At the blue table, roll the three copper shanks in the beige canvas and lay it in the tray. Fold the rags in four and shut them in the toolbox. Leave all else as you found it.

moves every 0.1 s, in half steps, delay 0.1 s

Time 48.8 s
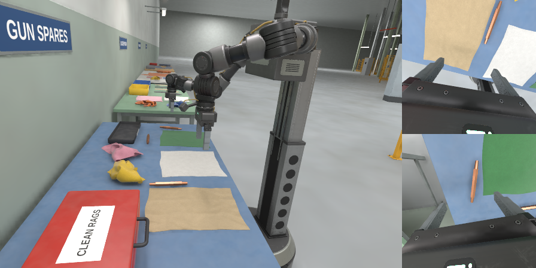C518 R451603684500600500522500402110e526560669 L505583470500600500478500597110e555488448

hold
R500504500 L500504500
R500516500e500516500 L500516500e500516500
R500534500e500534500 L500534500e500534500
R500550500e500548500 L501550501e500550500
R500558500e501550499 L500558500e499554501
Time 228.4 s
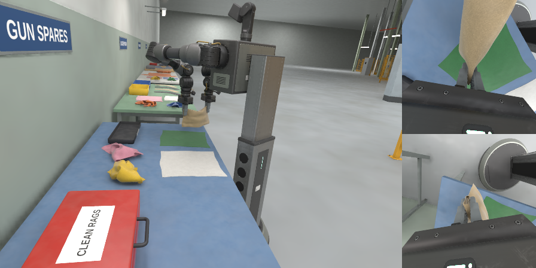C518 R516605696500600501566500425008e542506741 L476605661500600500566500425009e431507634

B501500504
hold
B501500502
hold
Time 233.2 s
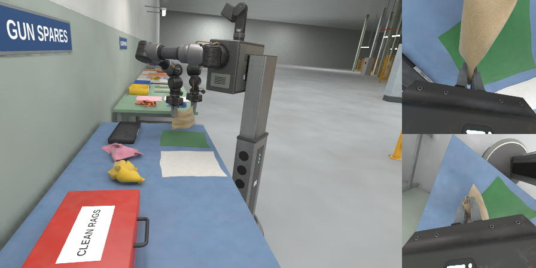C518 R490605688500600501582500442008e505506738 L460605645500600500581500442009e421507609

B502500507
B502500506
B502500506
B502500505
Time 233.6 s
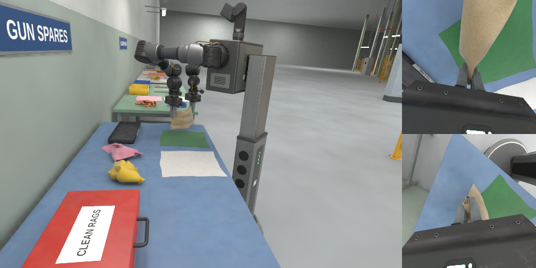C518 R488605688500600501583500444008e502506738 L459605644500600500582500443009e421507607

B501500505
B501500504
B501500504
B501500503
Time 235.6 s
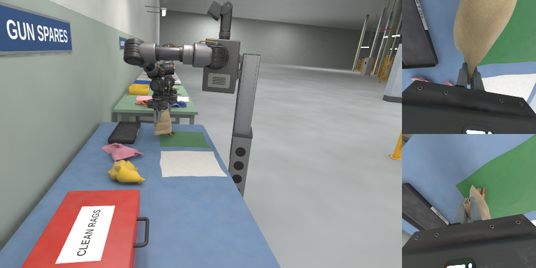C518 R446605655500600501599500485008e437506707 L438605604500600500599500485009e421506554

R504496504 L503496503 B510501531
B505500515
R503498506 L502498504500502500500
hold
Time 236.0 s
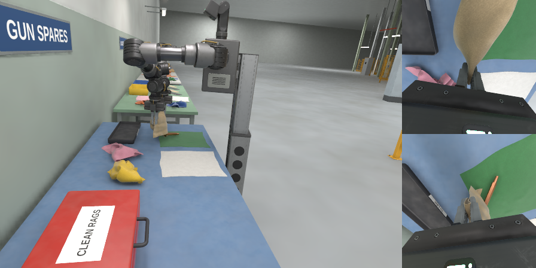C518 R442605651500600501600500491008e429506701 L437605598500600500600500491009e423507547

hold
hold
hold
hold
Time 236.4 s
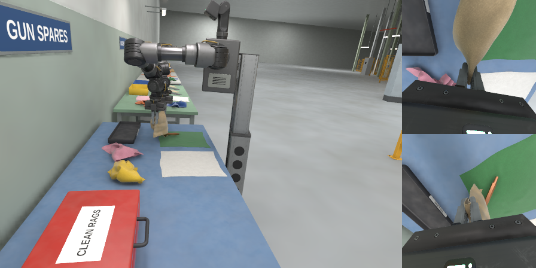C518 R442605651500600501600500491008e430506702 L437605598500600500600500490009e423507548

hold
hold
hold
hold
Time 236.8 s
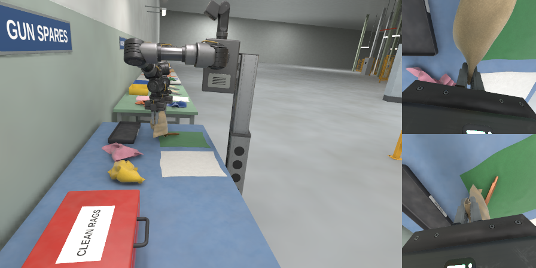C518 R442605651500600501600500491008e430506702 L437605599500600500600500490009e423507548

hold
hold
hold
hold
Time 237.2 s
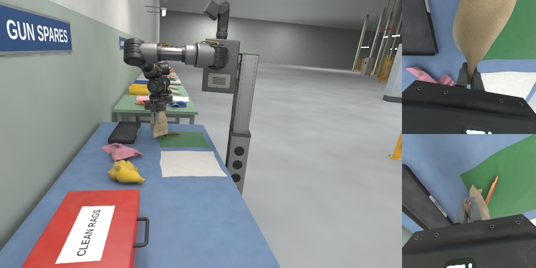C518 R442605651500600501600500491008e429506702 L437605598500600500600500490009e423507548

hold
hold
hold
hold
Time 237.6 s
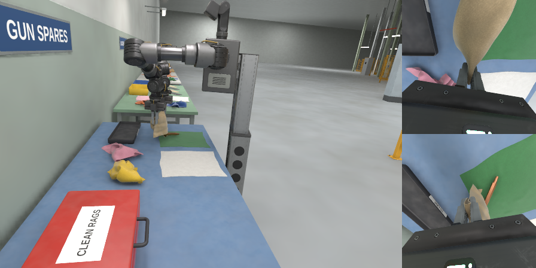C518 R442605651500600501600500491008e429506702 L437605598500600500600500490009e423507548

hold
L500500500
R500500500 L500504500
R500504500 L500510500
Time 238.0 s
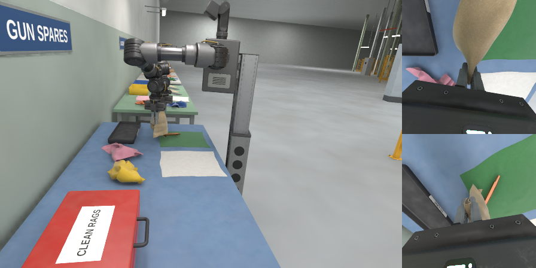C518 R442605651500600501600500491008e429506702 L437606598500600500600500490009e423507548

R500506500 L503512500
R501506501 L503512500
R501504501 L501512499
R501504501 L500510500
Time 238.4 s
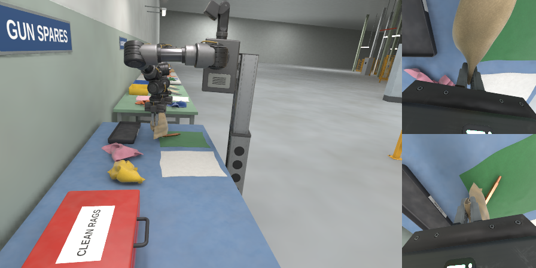C518 R442606651500600501600500491008e430507702 L437609598500600500600500490009e423509548

L500508500
hold
hold
hold
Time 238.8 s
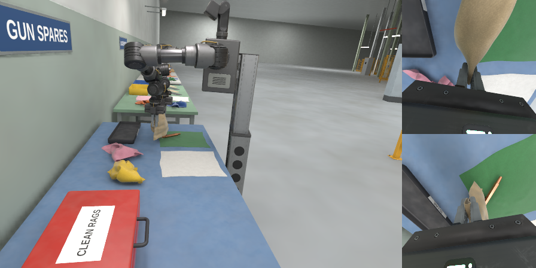C518 R442607651500600501600500491008e430507702 L437609598500600500600500490009e423510548

hold
hold
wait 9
R496500496 L498498496
R491500492500498500500 L494496492500498500500
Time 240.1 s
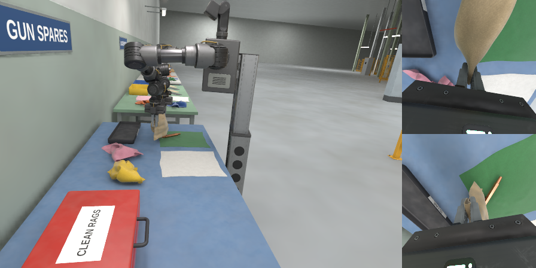C518 R441607650500600501600500491008e430507701 L437609598500600500600500490009e423510548

R486498486500496500500 L491494486500496500500
R483496483500494500500 L488494483500494500500
R480496481 L488494480500494500500
R480498481500496500500 L487494482500494500500
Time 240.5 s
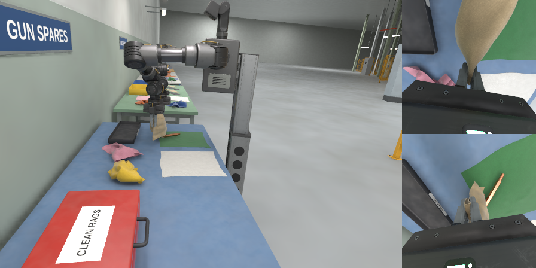C518 R438606648500600501600500494008e429507699 L435609595500600500600500493009e423510544

R478498482500494500500 L487494482500494500500
R478498482 L487494482500494500500
R478496482499494501500 L487494482
R478496482 L487494482500496500500
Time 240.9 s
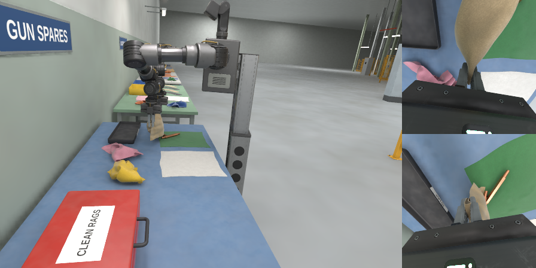C518 R434606644500600501600500498008e429507696 L432608592500600500600500497009e424509540

R478496482500496500500 L487494482500494500500
R478498482500496500500 L487494482500494500500
R478498482500494500500 L487494482500494500500
R478498482500494500500 L490496482500494500500
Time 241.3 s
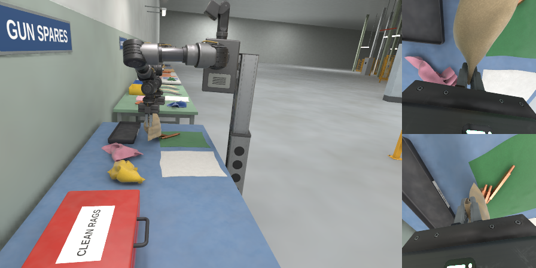C518 R430606641500600501600500501008e429506693 L430607588500600500600500500009e425508536

R478498482500494500500 L490494482500494500500
R478498482 L488494480500494500500
R478496482499496501500 L487494482
R478496482499494501500 L487496482500496500500
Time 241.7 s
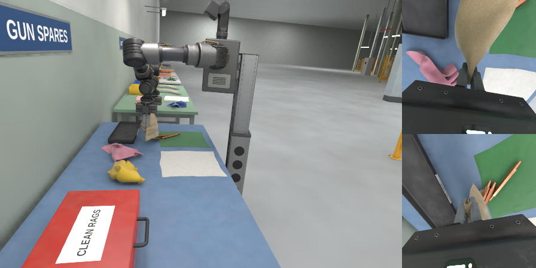C518 R425606637500600500600500504008e429506689 L427606585500600500600500504009e426507532

R478498482500494500500 L487494482500494500500
R478498482500496500500 L487494482500494500500
R478498482500496500500 L487494482500494500500e504490487
R480498483500494500500 L487496482500494500500e504490487
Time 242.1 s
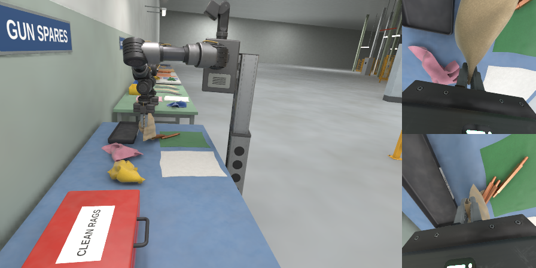C518 R421605633500600500600500508008e429506686 L425605581500600500600500508009e427506529

R483498486 L491496486
R487498490 L494496492500498500500
L497496494500498500500
hold
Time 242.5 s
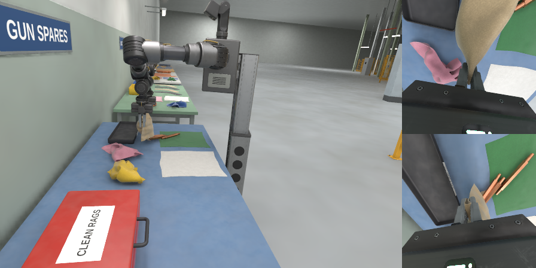C518 R418605631500600500600500510008e429506683 L423605579500600500600500510009e428504527

hold
hold
hold
hold
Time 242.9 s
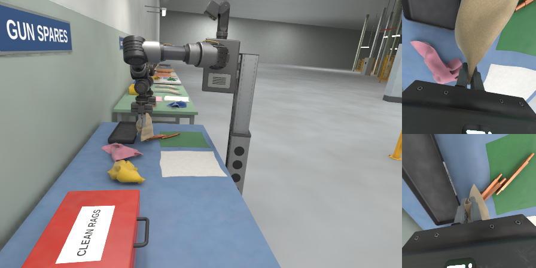C518 R418605631500600500600500510008e429506683 L423605579500600500599500510009e428504527

hold
hold
hold
hold
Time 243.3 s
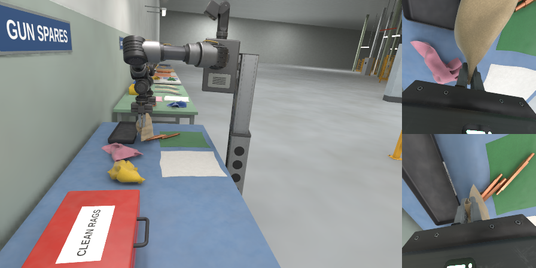C518 R418605631500600500600500510008e429506683 L423605579500600500599500510009e428504527

hold
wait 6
R498498496499498499500 L499498499
R496494493 L497496494
R491492489 L493494490
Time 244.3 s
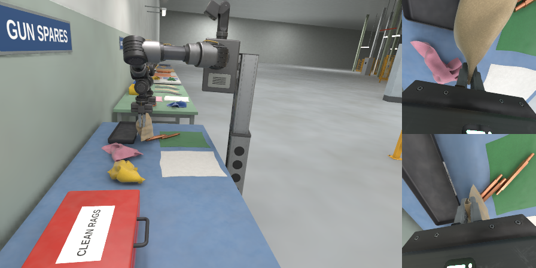C518 R418605631500600500599500510008e429506683 L423604579500600500599500510009e428504527

R488490486 L491492486500498500500
R487490485500498500500 L490490485
R487490485 L490490485
R487490485 L490490487500498500500
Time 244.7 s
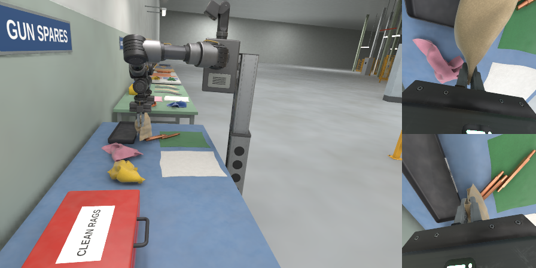C518 R416603628500600500599500511008e429505680 L421603576500600500599500511009e429503524

R487490485500498500500 L490490487
R487490485 L491490486
R488490486 L491490486
R488490486500498500500 L491492486500498500500
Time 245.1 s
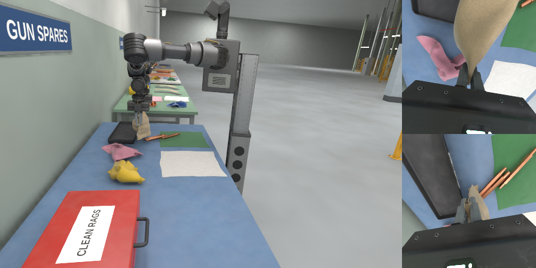C518 R413601625501600500599500512008e430504677 L419601573500600500599500512009e430501522

R487490485 L491492486
R487490485 L491490486
R487490485499498501500 L491490486500498500500
R491492489 L491492489
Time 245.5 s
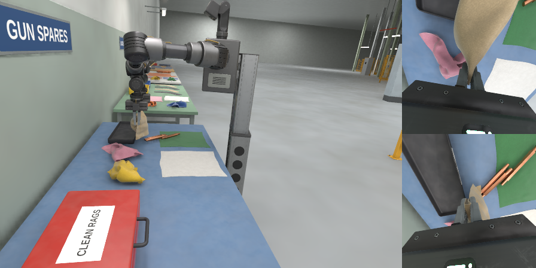C518 R411599622501600500599499513008e430503673 L417600571500600500599500513009e431500519

R493494493 L494496492
hold
R499498499 L500498497
R500500500e501492496
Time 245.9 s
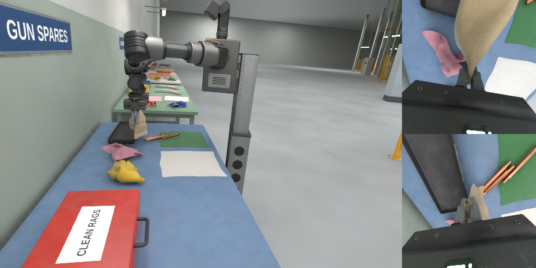C518 R409599621500600499599500514008e431502672 L416599569500600500599500513009e432500519

hold
hold
hold
hold
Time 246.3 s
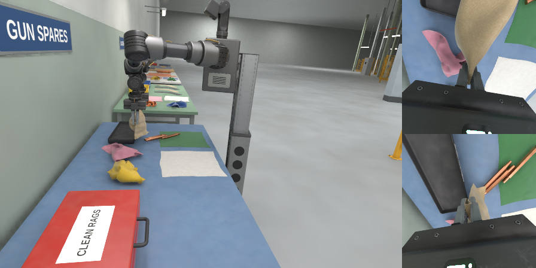C518 R409599621500600499599500514008e431501672 L416599569500600500599500513009e432500518

hold
hold
hold
hold
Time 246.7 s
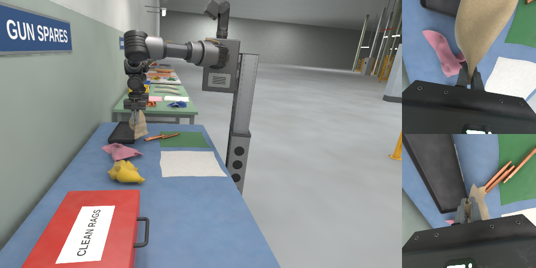C518 R409599621500600499599500514008e431501672 L416599569500600500599500513009e432500518

hold
hold
hold
R494494503500498500500 L497494506500498500500
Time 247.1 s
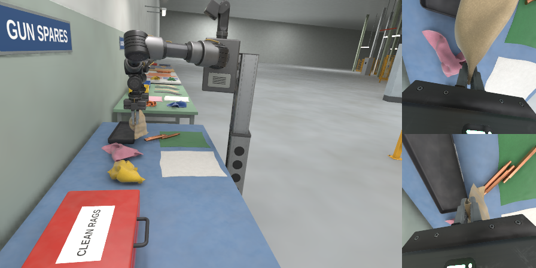C518 R409599621500600499599500514008e431501672 L416599569500600500599500513009e432500518

R486486506500496500500 L493486510500496500500
R476476510500494500500 L488476513500494500500
R471472513500492500500 L485472516500492500500
R466468515500492500500 L483468517499490501500
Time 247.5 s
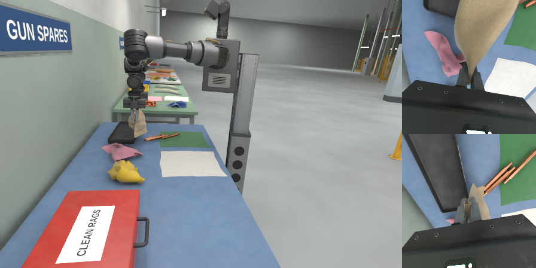C518 R406596622500600499599500517008e431499672 L415596571500600500599500516009e431497520

R466468515503492500500 L483468520500490500500
R469468515503492500500 L483468517500490500500
R471470513500492500500 L483470517500492500500
R473474510500494500500 L486474514501492501500
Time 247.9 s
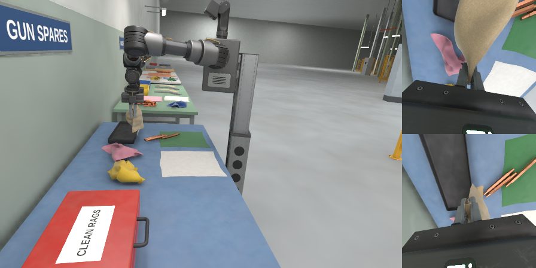C518 R400589625500600501597500523008e431494672 L411590574500600500597500523009e430494523

R480482509500496500500 L492480511
R490490504 L496490504500496500500
R497496500500498500500 L499496501e499492507
Le500494503
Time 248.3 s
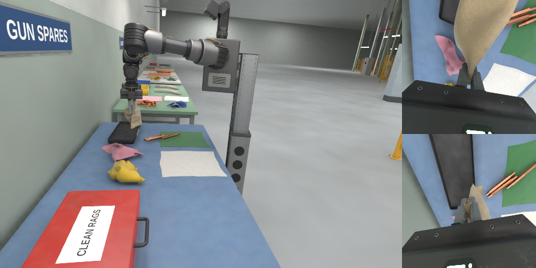C518 R396586626500600500597500525008e431493672 L410586576500600500597500526009e430492525

hold
R501500501
hold
hold
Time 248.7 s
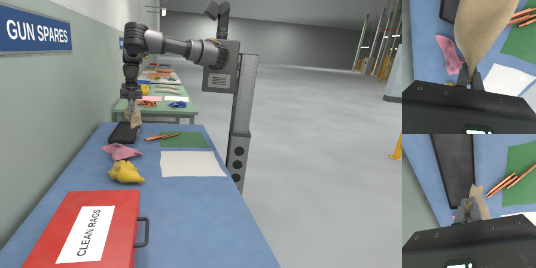C518 R396586626500600500597500526008e431493672 L410586576500600500597500526009e430492525

hold
B500500492
B500500476
R500500503 L500500503 B500500456
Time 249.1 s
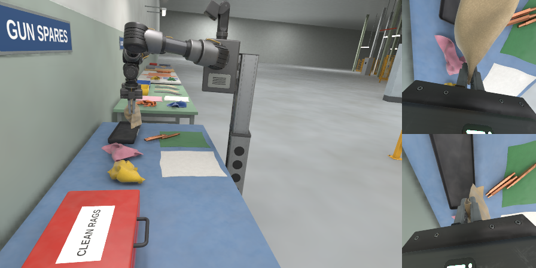C518 R397586629500600501597500523008e433493674 L409586579500600500597500523009e427492527

R500500508 B500500443
L499498510 B500500437
B500500441
B500500452
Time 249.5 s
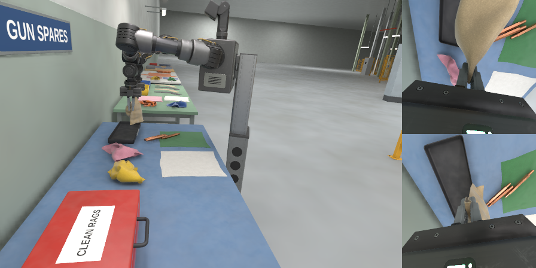C518 R399587655500600500600500506008e442493692 L403586603500600500600500507009e412492548

B500500471
R500498492 L501500493
L500500492
hold
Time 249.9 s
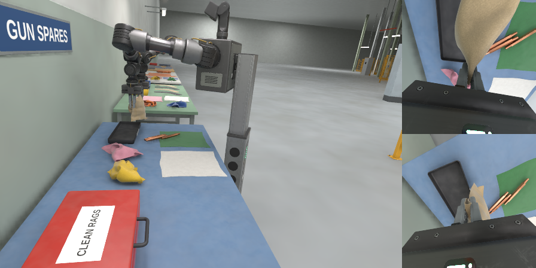C518 R401586661500600500600500501008e446493696 L402586609500600500600500501009e408492554

hold
hold
R500498503
L500498500
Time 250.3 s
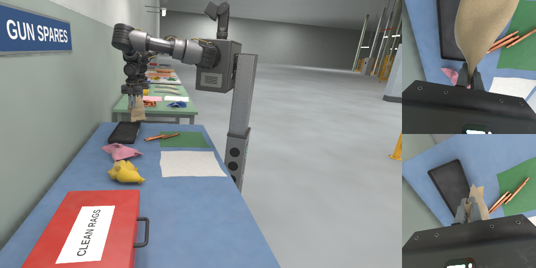C518 R401586661500600500600500501008e446493696 L402586609500600500600500502009e409492554

hold
hold
hold
hold
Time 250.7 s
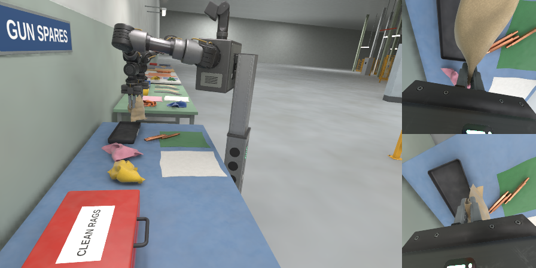C518 R401586661500600500600500501008e446493696 L402586608500600500600500502009e409491554

hold
hold
hold
R498500520499498501500 L500500520500498500500
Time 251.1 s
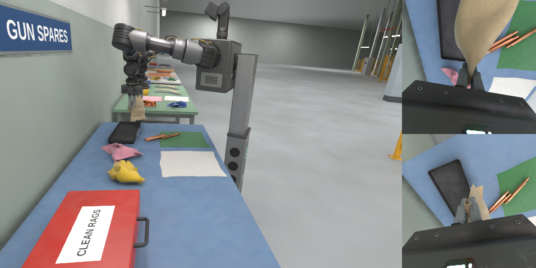C518 R401586661500600500600500501008e446493696 L402586609500600500600500502009e409491554

R492500543500498503500 L498500542500498503500
R487500571499496504500 L499500571499496504500
R486500584500494506500 L499500585499494507500
R488500588499494507500 L501500589499494507500
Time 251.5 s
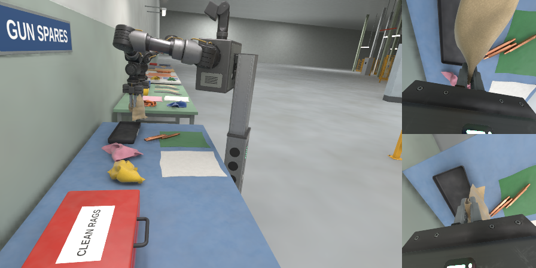C518 R399586672498600500600502504008e447492705 L401586620497600500600503504009e408492565

R492502581499494507500 L503500583500494506500
R493502574499494507500 L506502575500494506500
R497502569500492506500 L509502569500494506500e509500578
R500502564500492506500 L513504565499494507500
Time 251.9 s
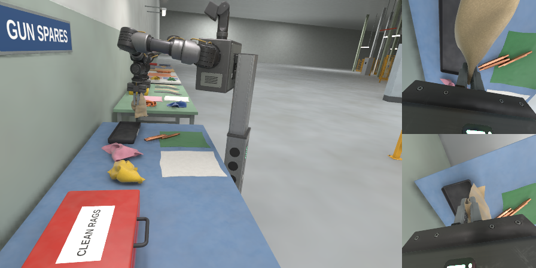C518 R398587687493600499599507508008e450492718 L402587635494600499599506509009e408493581

R504504556500494506500 L514502561499494507500
R508504549499494507500e517494546 L518504551499494507500e513496556
R511504541499494507500e518492542 L521504542502494507500e514486552
R513504529499494507500 L525506529502494507500e514488544
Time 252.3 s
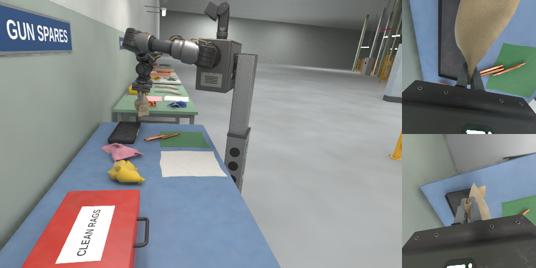C518 R399588697489599498599511513008e453490727 L405588646489599498599511513009e411492593

R517508519500494506500 L529508522500494506500e511498535
R521512512500496503500 L530512515e508506527
R528520508500496497500 L534520511501498499500
R536534509500500494500 L538532506501498496500
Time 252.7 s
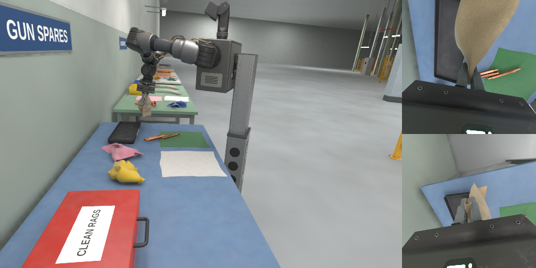C518 R403590700487599498598513516008e456491733 L411590649487599498598513515009e412493598

R541544506501500493500 L544544506501498493500
R547552506501500493500 L545552507501500493500
R551554507 L548554507501500493500
R553552509500500494500 L550550509500500494500
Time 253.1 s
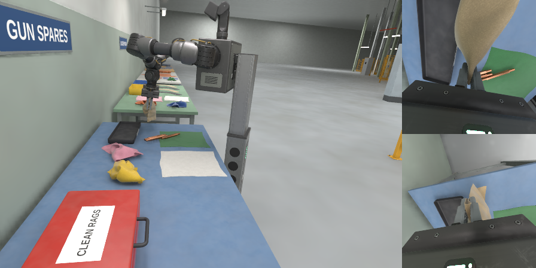C518 R413601702491600498598509516008e457496736 L421601651492600498598508516009e413501601

R553546509501500493500 L551546507501500496500
R550540509501500493500 L551542507503500494500
R554540507501500493500 L552540506501500493500
R554538507501500493500e512534522 L551538507501500493500
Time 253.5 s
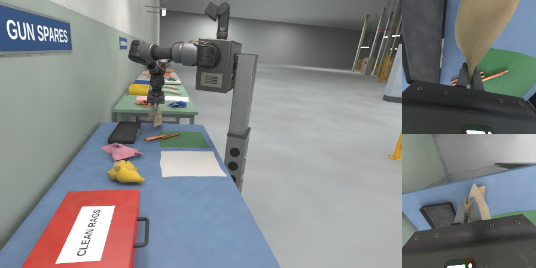C518 R422608703496600499599505516008e458502740 L430608652496600499599504516009e414509604

R554534510e516534527 L554534510500500494500e512532522
R557528510500500494500 L557528510501500496500e512524522
R557520510501500496500 L560520510501500496500e513520524
R560516507 L561516509e515522525
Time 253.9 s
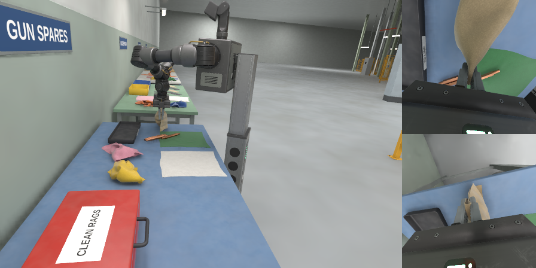C518 R434614705499600500599501516008e461507745 L442615654499600500599501516009e416514608

R560512507 L558512509e518518531
R561510509 L560508510
R561508511 L560506510
R551504510499500499500 L553504509
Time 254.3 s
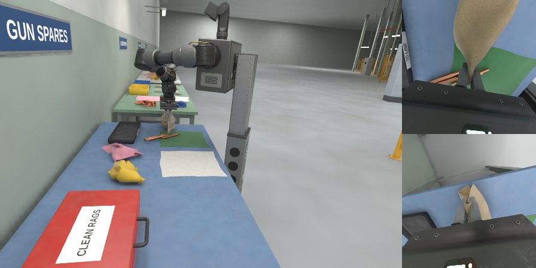C518 R444616707499600500599501516008e465509750 L452616656500600500599501516009e420518614

R537502508 L537502505
R518500501 L520500502
hold
hold
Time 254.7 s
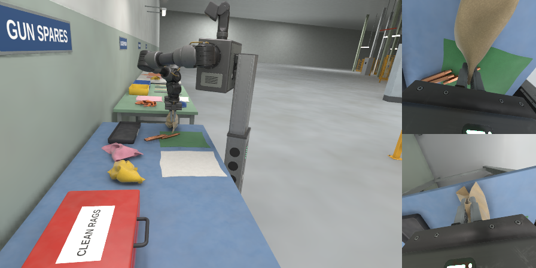C518 R449616708500600500599500516008e468509753 L458616656499600500599501516009e422519617

hold
hold
hold
hold
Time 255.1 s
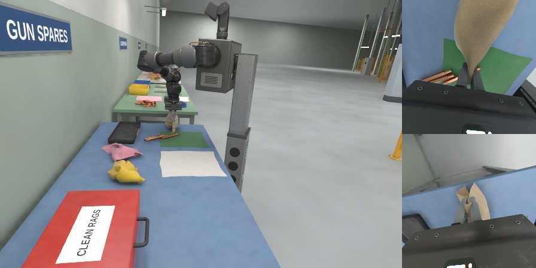C518 R449616708500600500599500516008e467509753 L457616656500600500599500516009e422519617

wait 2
R510500501 L510500501
R521502504 L521502504
R531506505 L531506505
R530508504e513516512 L530510504
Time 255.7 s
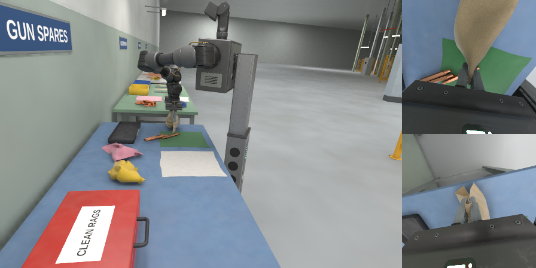C518 R452617708500600500599500516008e469510754 L461617657500600500599500516009e423520619

R520514502e513528510 L518514501501500499500
R506518500e509532503 L506518500
R493524499501500499500 L493524499
R484526496 L486528497
